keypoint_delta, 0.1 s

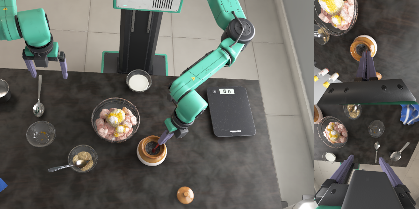R -218 895 545, 0 100 0, -100 0 -2, 80. L 148 1070 414, -27 96 -13, 86 30 42, 1. Camera 1170, 11 88 46, 99 -12 0

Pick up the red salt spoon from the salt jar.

R500500500500500500500500500 L500500499525508512477492489
